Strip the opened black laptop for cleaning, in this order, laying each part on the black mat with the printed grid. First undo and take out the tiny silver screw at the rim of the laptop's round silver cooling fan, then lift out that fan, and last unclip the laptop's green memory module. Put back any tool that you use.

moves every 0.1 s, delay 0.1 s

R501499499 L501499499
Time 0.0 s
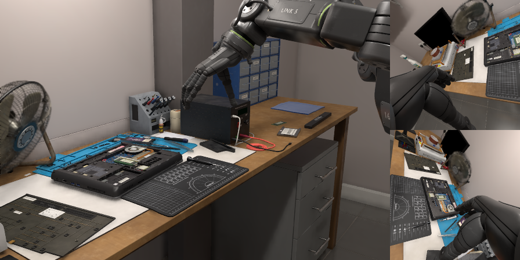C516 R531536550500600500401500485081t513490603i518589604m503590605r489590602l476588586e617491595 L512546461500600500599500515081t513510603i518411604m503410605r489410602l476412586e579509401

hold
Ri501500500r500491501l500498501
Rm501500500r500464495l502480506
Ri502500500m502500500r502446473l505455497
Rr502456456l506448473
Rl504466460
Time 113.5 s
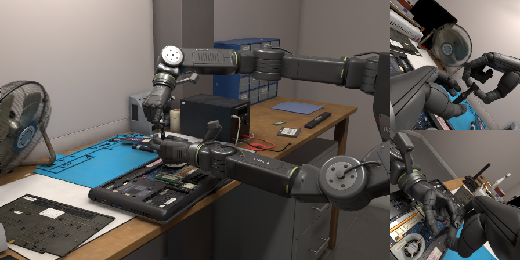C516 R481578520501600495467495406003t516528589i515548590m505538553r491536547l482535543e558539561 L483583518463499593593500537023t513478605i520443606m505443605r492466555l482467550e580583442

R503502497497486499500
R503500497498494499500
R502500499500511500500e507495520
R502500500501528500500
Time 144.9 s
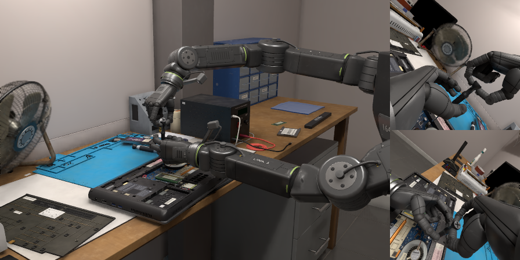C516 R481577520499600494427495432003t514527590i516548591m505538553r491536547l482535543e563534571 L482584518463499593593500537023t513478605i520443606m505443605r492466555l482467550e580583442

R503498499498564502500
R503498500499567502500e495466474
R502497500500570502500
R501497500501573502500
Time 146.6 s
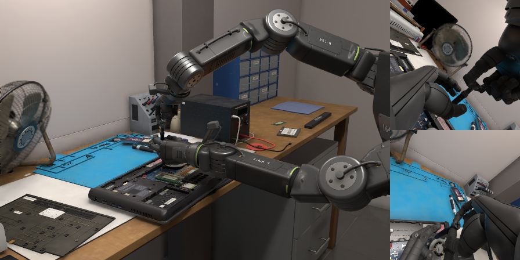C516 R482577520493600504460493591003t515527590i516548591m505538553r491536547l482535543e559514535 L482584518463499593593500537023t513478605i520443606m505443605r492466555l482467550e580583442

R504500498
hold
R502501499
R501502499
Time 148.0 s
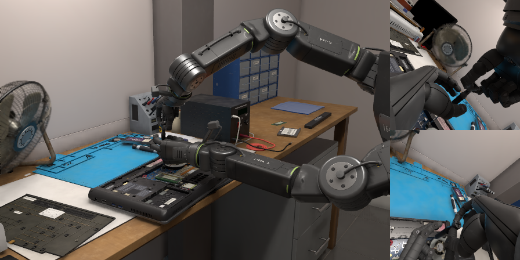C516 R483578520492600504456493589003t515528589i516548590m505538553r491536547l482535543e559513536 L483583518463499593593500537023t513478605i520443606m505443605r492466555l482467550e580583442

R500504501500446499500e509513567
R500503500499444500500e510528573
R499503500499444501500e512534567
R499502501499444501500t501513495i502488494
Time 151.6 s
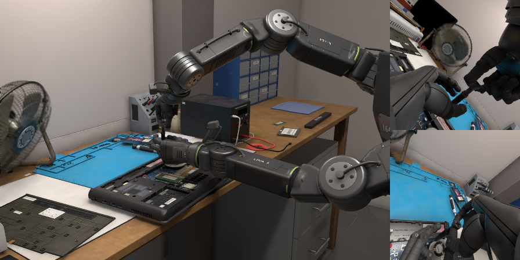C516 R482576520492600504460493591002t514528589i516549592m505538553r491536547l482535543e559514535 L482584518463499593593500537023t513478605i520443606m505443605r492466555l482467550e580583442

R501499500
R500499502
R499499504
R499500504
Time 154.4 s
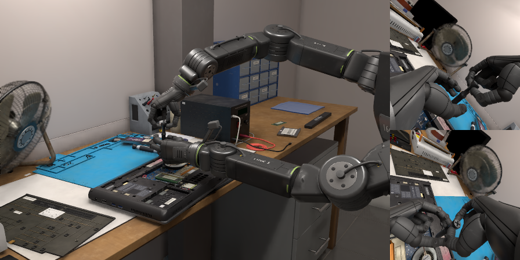C516 R482578520495600495403494476003t518527589i516548590m505538553r491536547l482535543e566525573 L483583518463499593593500537023t513478605i520443606m505443605r492466555l482467550e580583442

R500503500499444501500
R500504499499444500500
R501504498498445500500e476521458
R501504497498448500500
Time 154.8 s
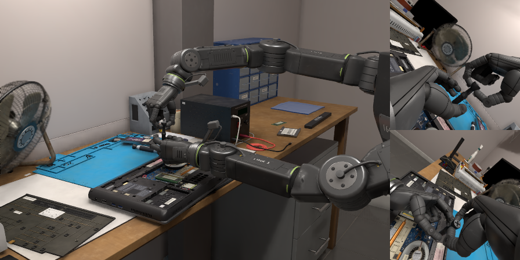C516 R481578520500600493435495424003t518527589i516548590m505538553r491536547l482535543e563536571 L483584518463500593593500537023t513478605i520443606m505443605r492466555l482467550e580583442

R502500497498460500500
R503496497
R503494498500501500500
R503495500501522500500t498514493i502487492
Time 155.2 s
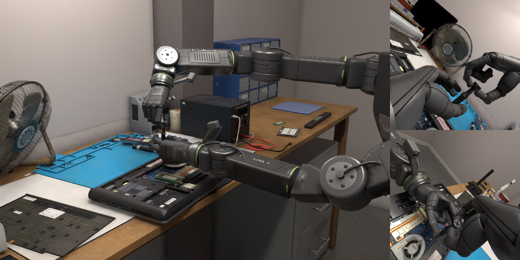C516 R481577519504600492477493403003t518527590i516548591m505538553r491536547l482535543e556539555 L482584518463499593593500537023t513478605i520443606m505443605r492466555l482467550e580583442

R503495501500537501500
R503496500499548501500
R503497499499557501500e524475538
R503498498499562501500
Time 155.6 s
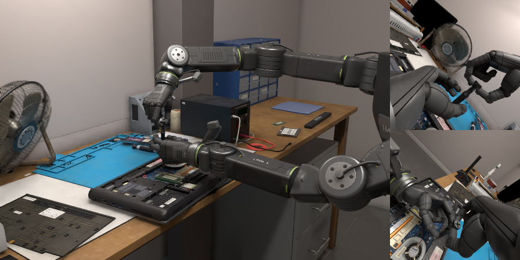C516 R481576520501600493447495416003t514528590i516548591m505538553r491536547l482535543e561536568 L482584518463500593593500537023t513478605i520443606m505443605r492466555l482467550e580583442

R503498498499564502500
R503498499499564502500
R502498499499567502500e495467474
R501498500500570502500
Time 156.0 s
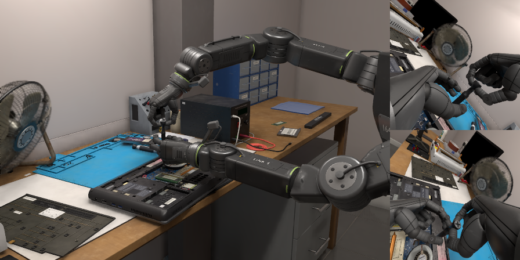C516 R482577520497600494404495471002t514528590i516548591m505538553r491536547l482535543e566524573 L482584518463499593593500537023t513478605i520443606m505443605r492466555l482467550e580583442

R501497500501573502500e481481447
R501497500501574502500e478487434
R502498499502574501500e478492421
R503498498502569501500e484491410
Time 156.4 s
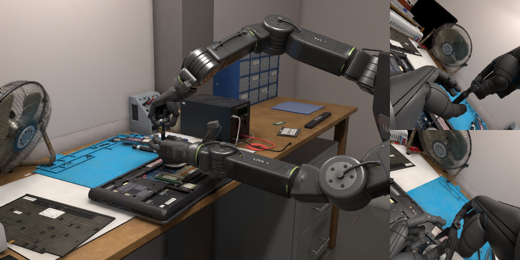C516 R482577520493600498413495550002t514528590i516548591m505538553r491536547l482535543e562517559 L482584518463499593593500537023t513478605i520443606m505443605r492466555l482467550e580583442

R503497497502549501500
Re496498455
R502496498
hold
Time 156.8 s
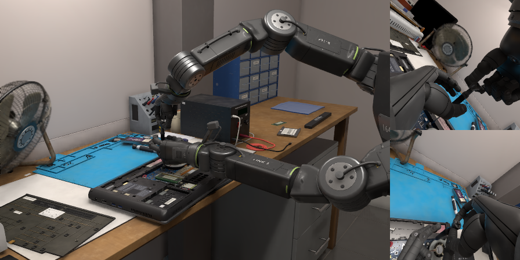C516 R482577520492600503458494591002t514528590i516548591m505538553r491536547l482535543e559514537 L482584518463499593593500537023t513478605i520443606m505443605r492466555l482467550e580583442

R502500499t503513494
hold
hold
hold
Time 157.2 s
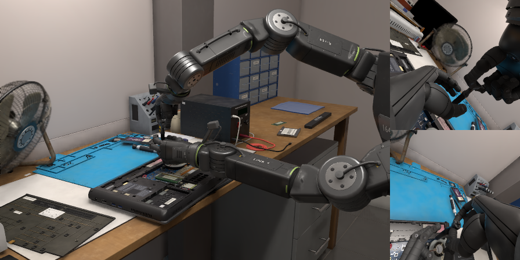C516 R482577520492600504460493591003t514528590i516548591m505538553r491536547l482535543e559514535 L482584518463499593593500537023t513478605i520443606m505443605r492466555l482467550e580583442

hold
R501499499
R501500499
R501501499
R501502499
hold
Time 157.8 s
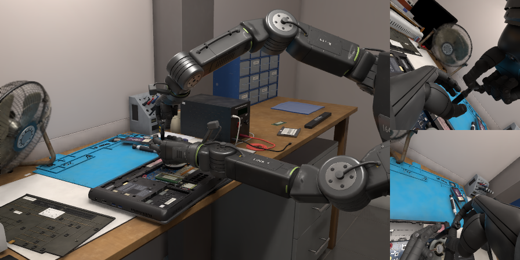C516 R482577520493600504460493591003t515528590i516548591m505538553r491536547l482535543e559514535 L482584518463499593593500537023t513478605i520443606m505443605r492466555l482467550e580583442

hold
R502500499
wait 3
R501501500
R501503500
hold
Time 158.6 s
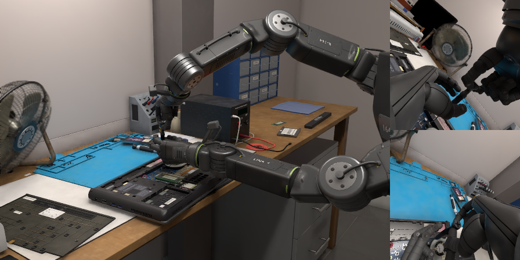C516 R482578520492600504460493591003t515528590i516548591m505538553r491536547l482535543e558515534 L482584518463499593593500537023t513478605i520443606m505443605r492466555l482467550e580583442

R501504500500497500500
R501503500500483500500
R501503500500466499500
R502504500500453499500e509496554
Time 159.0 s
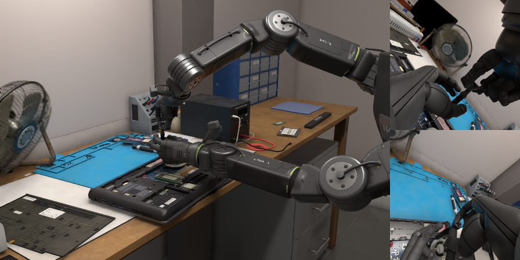C516 R482578520492600504456493589002t515528589i516548591m505538553r491536547l482535543e559514536 L483583518463499593593500537023t513478605i520443606m505443605r492466555l482467550e580583442

R502503500500446499500e510511568
R501503500500444500500e510527573
R500503500499444501500e512533567
R499502501499444501500i502488494
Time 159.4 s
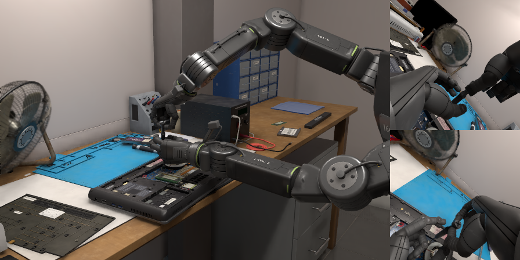C516 R482578520493600500415494552003t517528589i516548590m505538553r491536547l482535543e562515555 L483583518463499593593500537023t513478605i520443606m505443605r492466555l482467550e580583442

R500502501499444501500
R500502500500444501500
R500503500500444501500
R499502499499445501500
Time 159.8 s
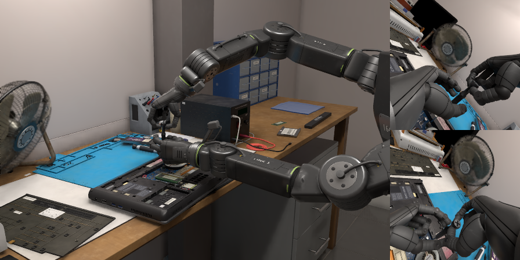C516 R482578520495600495401495492003t518528589i516548590m505538553r491536547l482535543e566523571 L483583518463499593593500537023t513478605i520443606m505443605r492466555l482467550e580583442

R499503499499445501500
R499503499498444501500
R500503499498444501500
R501503498498446500500e477523459
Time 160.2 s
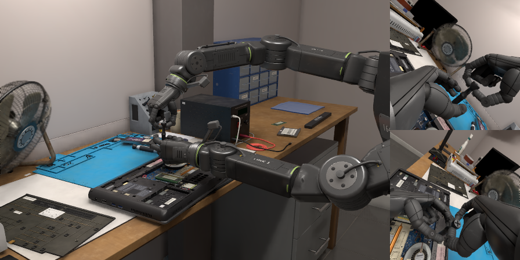C516 R482578520499600494424495435003t516528589i516548591m505538553r491536547l482535543e564533573 L483584518463500593593500537023t513478605i520443606m505443605r492466555l482467550e580583442

R501503498499448500500
R502499497499460501500
R503495496
R503493498499501500500
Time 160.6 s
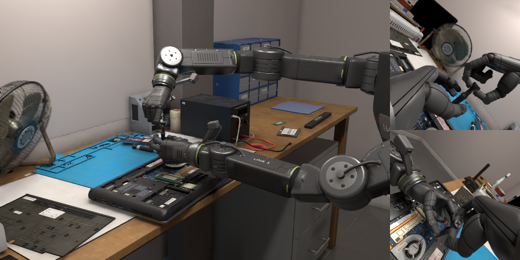C516 R481578520503600493472494404003t516528589i516548591m505538553r491536547l482535543e557539558 L482584518463499593593500537023t513478605i520443606m505443605r492466555l482467550e580583442

R503494500500522500500
R503495501500537500500
R503497500500548501500e526483549
R503498499499557501500
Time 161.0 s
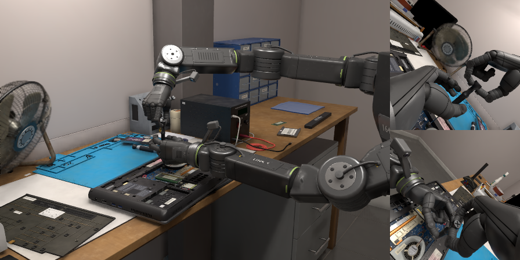C516 R481576520502600493459494409003t515528590i516548591m505538553r491536547l482535543e559538564 L482584518463500593593500537023t513478605i520443606m505443605r492466555l482467550e580583442

R503498499499562501500
R504498499498564501500
R503498499499564502500e504461489
R502498499499567502500
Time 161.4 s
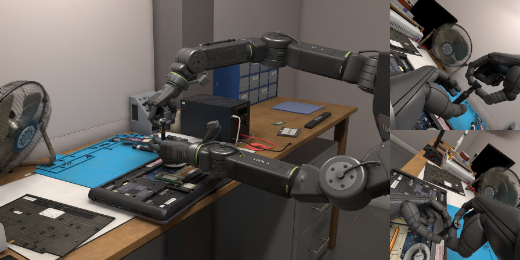C516 R482577520498600494411495455003t515528590i516548591m505538553r491536547l482535543e566528574 L482584518463499593593500537023t513478605i520443606m505443605r492466555l482467550e580583442

R501498499500570502500t503514493i502487492
R501497500501573502500e480483447
R501497500502574502500e478487434
R502498499502575501500e478491420
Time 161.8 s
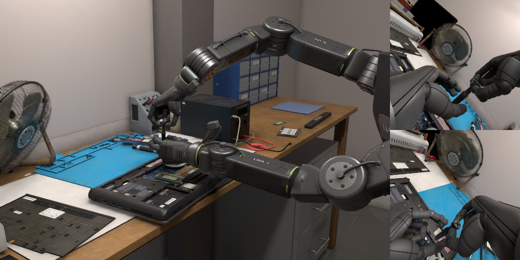C516 R482577520494600496405495530003t516528590i515548591m505538553r491536547l482535543e564518564 L482584518463499593593500537023t513478605i520443606m505443605r492466555l482467550e580583442

R503498498502569501500e484490409
R503497497502549501500
R502496496
Re498502479
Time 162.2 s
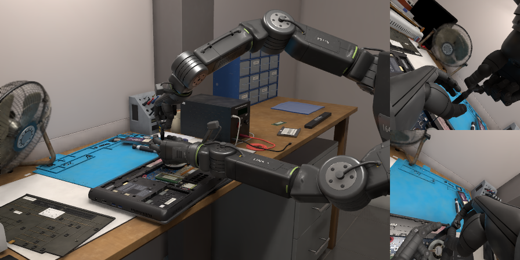C516 R482577521493600503453494588003t517528590i515548591m505538553r491536547l482535542e559514539 L482584518463499593593500537023t513478605i520443606m505443605r492466555l482467550e580583442

R502499499
hold
hold
hold
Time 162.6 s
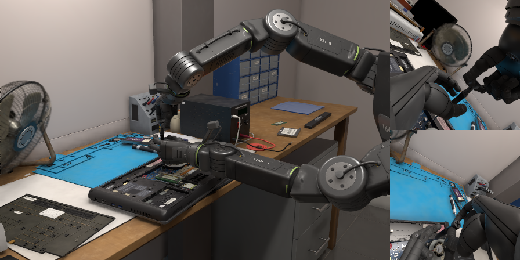C516 R482577520493600504460493591003t517528590i515548591m505538553r491536547l482535542e559514535 L482584518463499593593500537023t513478605i520443606m505443605r492466555l482467550e580583442

Rt500513493
R502499500
hold
R502500500
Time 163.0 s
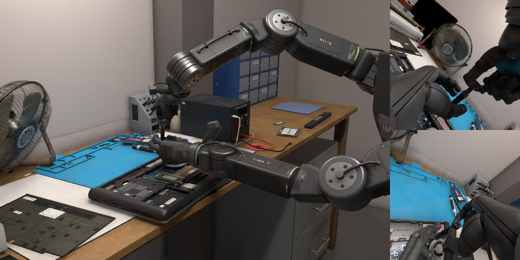C516 R482577520493600504460493591003t516528590i515548591m505538553r491536547l482535542e559514535 L482584518463499593593500537023t513478605i520443606m505443605r492466555l482467550e580583442

R502501500
R502502500
R501502500
hold
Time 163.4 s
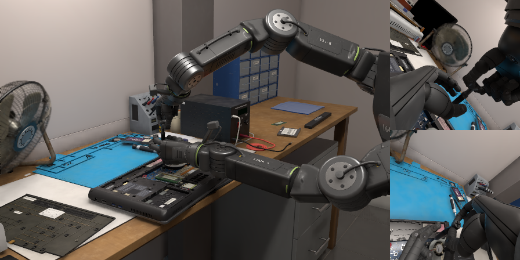C516 R482577520493600504460493591003t516528590i515548591m505538553r491536547l482535542e559514535 L482584518463499593593500537023t513478605i520443606m505443605r492466555l482467550e580583442

R501500499
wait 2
R502499499
R502498500
R501497499
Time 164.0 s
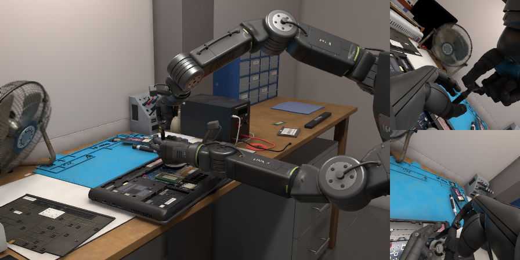C516 R482577520493600504460493591003t516528589i515548591m505538553r491536547l482535542e558514535 L482584518463499593593500537023t513478605i520443606m505443605r492466555l482467550e580583442

R500498498
hold
R501500498
R501501499
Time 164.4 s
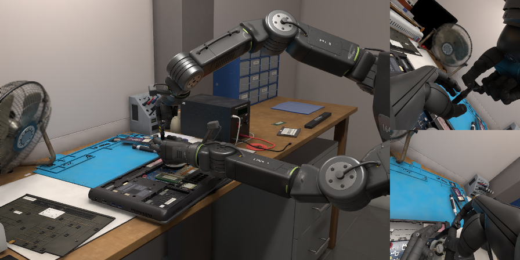C516 R482577520493600504460493591003t516528589i515548591m505538553r491536547l482535542e558515534 L482584518463499593593500537023t513478605i520443606m505443605r492466555l482467550e580583442

hold
R501501500
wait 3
R501501500500497500500
R501501500500483500500
